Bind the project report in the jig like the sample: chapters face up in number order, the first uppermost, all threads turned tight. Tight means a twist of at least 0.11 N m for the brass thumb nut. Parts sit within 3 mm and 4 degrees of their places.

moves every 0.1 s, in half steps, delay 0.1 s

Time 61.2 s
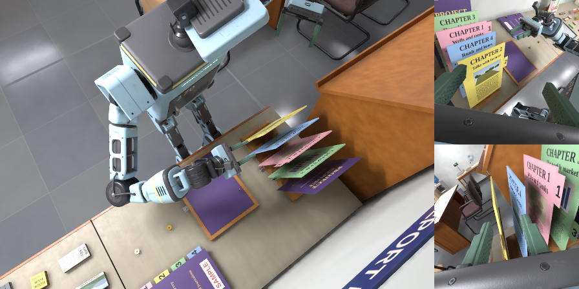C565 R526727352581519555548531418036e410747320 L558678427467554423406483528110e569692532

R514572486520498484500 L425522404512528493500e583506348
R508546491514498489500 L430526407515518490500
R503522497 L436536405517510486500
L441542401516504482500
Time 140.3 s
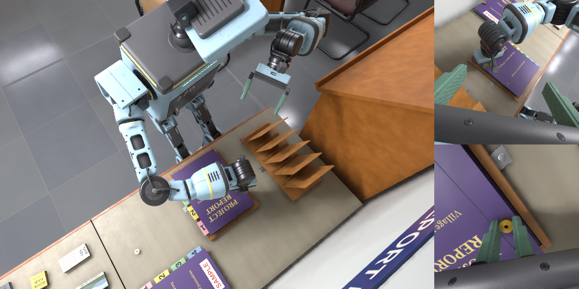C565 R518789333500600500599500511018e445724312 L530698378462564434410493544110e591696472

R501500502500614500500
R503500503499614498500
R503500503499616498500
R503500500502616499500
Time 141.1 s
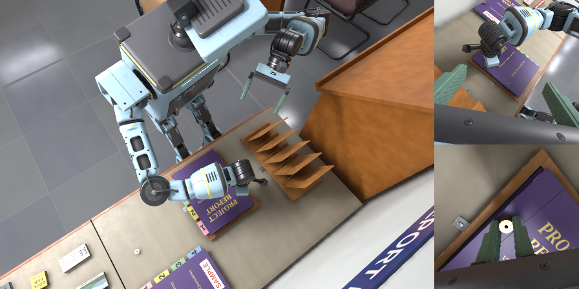C565 R518789334499600500494500400018e443731315 L530698379462564434410493544110e591696472

R503500497500554500500
R503500497500542500500
R503500497499538498500
R503500497499538498500
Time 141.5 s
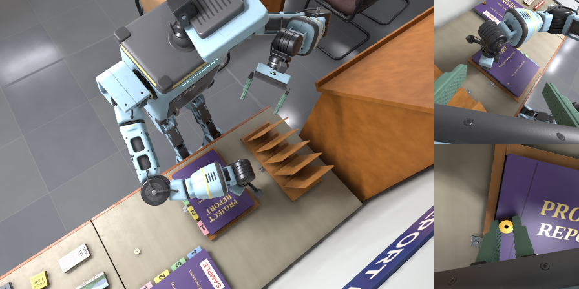C565 R518789334499600501448500415018e443734316 L530698379462564434410493544110e591696472

R502500499499544498500
R502500499499570498500
R502500499500598500500
R500500497500612500500
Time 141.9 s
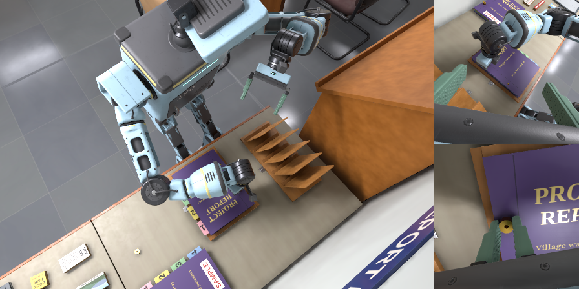C565 R519789334500600500420500441018e443736317 L530698379462564434410493544110e591696472

R500500497498614501500
R500500497498616501500
R500500497499616498500
R499500498499616498500
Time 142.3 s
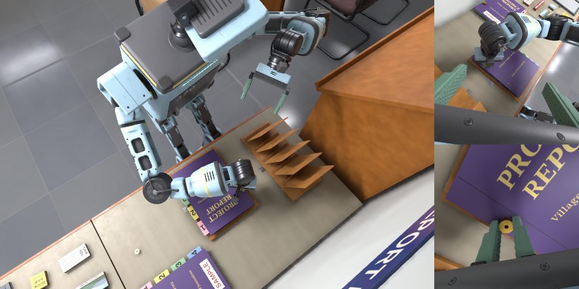C565 R519789334500600500402500521018e443742321 L531698379462564434410493544110e591696472

R497500497498608501500
R497502497500566503500
R497502500500524500500
hold
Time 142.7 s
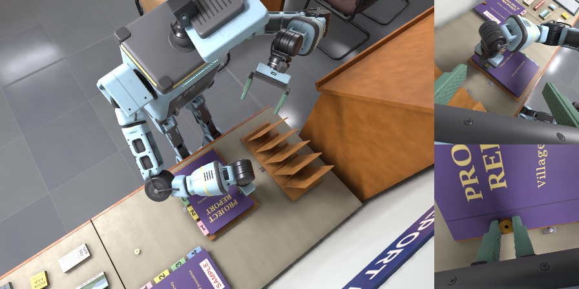C565 R519789334500600500440500580018e443747324 L531698379462564434410493544110e591696472

hold
R497500500500448503511
R499500498500398503500
R500500497500380500500
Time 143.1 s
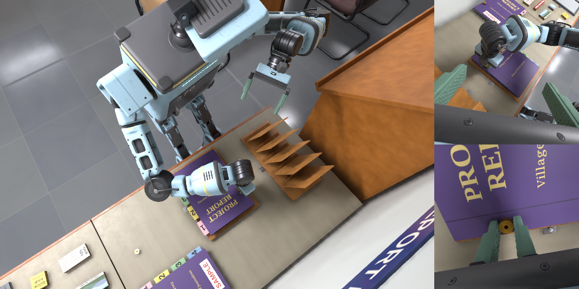C565 R519789334500600500431500572028e443746324 L531698378462564434410493544110e591696472

R500500500502380499500
R498498501500382500500
R500500500500382500500
R501500502500380500500
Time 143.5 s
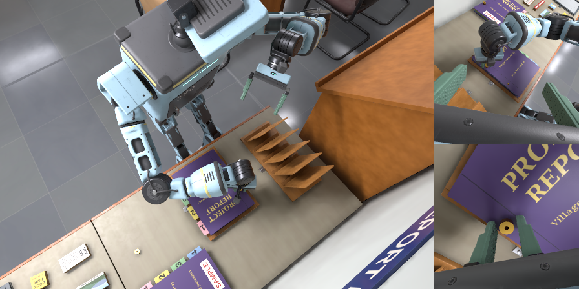C565 R519789333500600500400500492029e443740319 L530698378462564434410493544110e591696472

R500500500500380500500
R500500500501380502500
R500500500501380502500
R500498500502380499500
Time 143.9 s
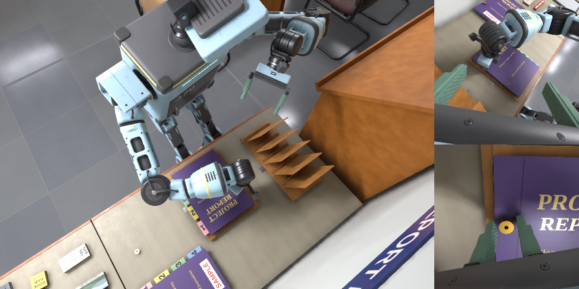C565 R519789334500600500445500417029e443734316 L530698378462564434410493544110e591696472

R500498500502382499500
R500500500500382500500
R502500499500380500500
R500500500500380500500
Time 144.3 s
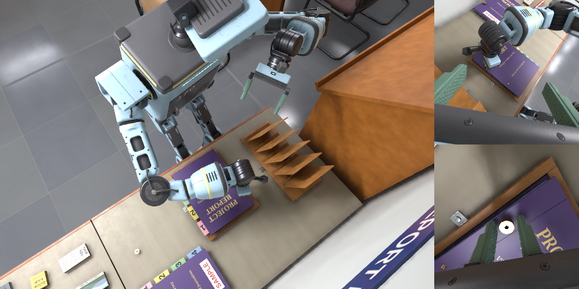C565 R519789334500600500530500405029e444729314 L530698378462564434410493544110e591696472

R500500500500382500500
R500500500500380500500
R501498502500380500500
R500500500500382500500
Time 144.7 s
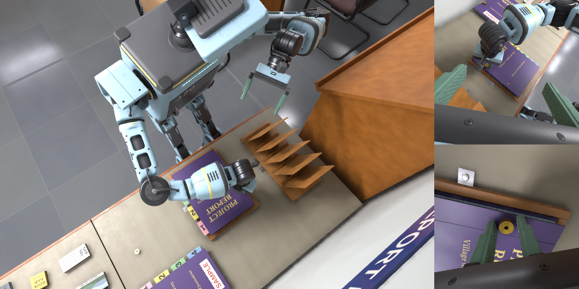C565 R519789334500600500594500465029e444725313 L530698378462564434410493544110e591696472

R500500500501380502500
R500500500501380502500
R501498502500380500500
R501500502500380500500
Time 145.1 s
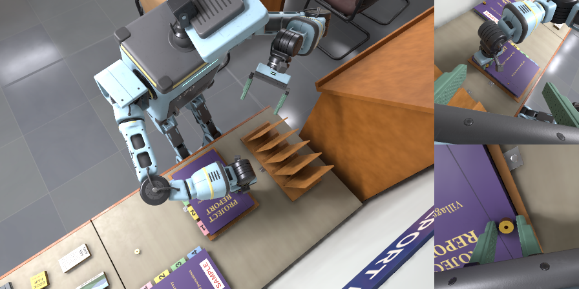C565 R519789334500600500586500551029e445721312 L530698378462564434410493544110e591696472

R500500500500380500500
R500500500500382500500
R500500500500398500487
R500500500500480500500
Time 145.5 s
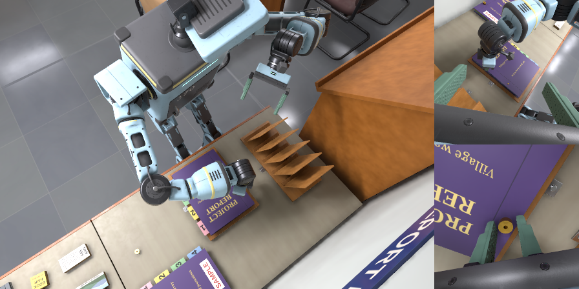C565 R519789334500600500514500599029e446718311 L530698378462564434410493544110e591696472

R500500500500568500500
R500500500500610500500
R498500501500620500500
R498500501500622500497
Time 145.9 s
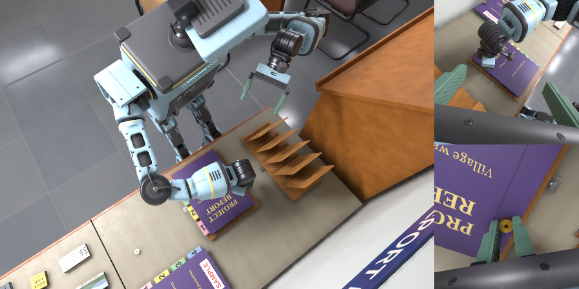C565 R519789333500600500539500592018e446719311 L531698378462564434410493544110e591696472

R500500503500620500500e498510501
R500500503500620500500
R500500503502620499500
R500500503502618499500
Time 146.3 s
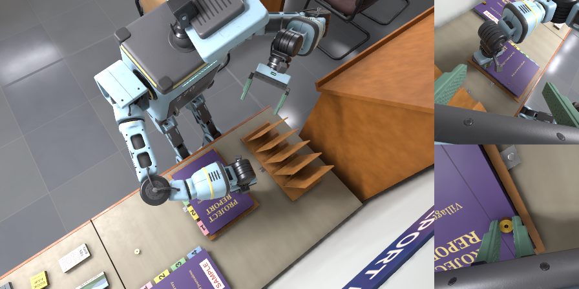C565 R519789333500600499597501526018e445722312 L530698378462564434410493544110e591697472

R501500502500618500500
R503500503500620500500
R503500503500620500500
R503500503499620498500
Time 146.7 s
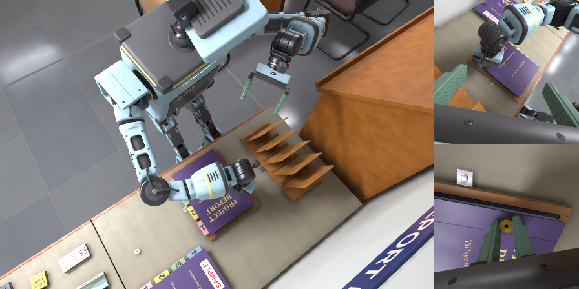C565 R518789333499600500581500441018e444726313 L530698378462564434410493544110e591696472

R503500500499620498500
R503500500500618497500
R503500500500618497500
R504500499499620498500
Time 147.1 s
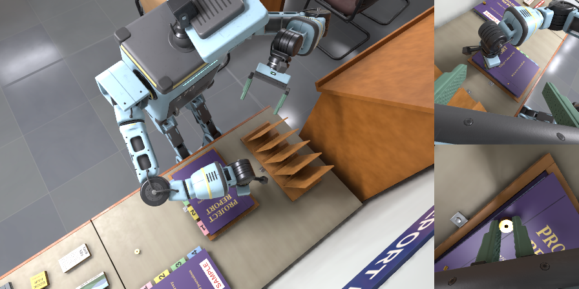C565 R518789334499600500505500400018e444731314 L530698379462564434410493544110e591696472

R504500499500620500500
R503500497499620498500
R503500497499620498500
R500500497499620498500
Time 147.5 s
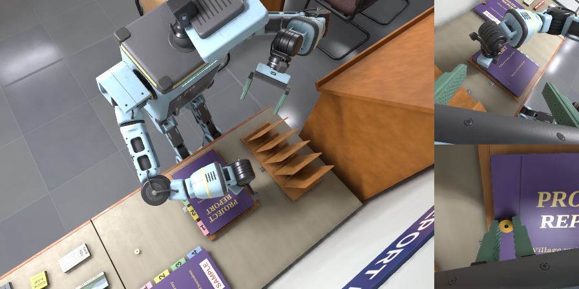C565 R518789334499600500425500434018e443736317 L530698379462564434410493544110e591696472

R500500497500620500500
R500500497500620500500
R500502497498620501500
R497502497498620501500
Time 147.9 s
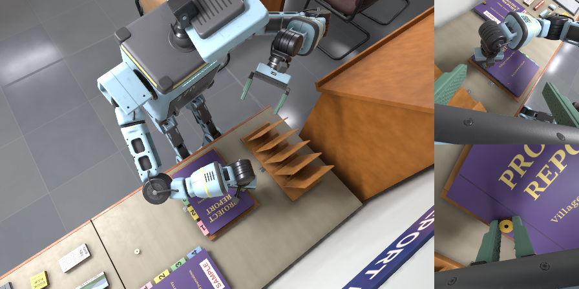C565 R519789334500600501402500518018e443741320 L531698379462564434410493544110e591696472

R497502497498612501500
R497502497500570500500
hold
R496502498498504501500
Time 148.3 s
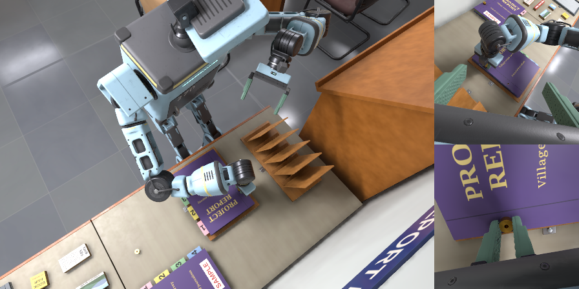C565 R519788334500600501440500580018e443747324 L531698379462564434410493544110e591696472

hold
hold
R500500500500500500500
hold
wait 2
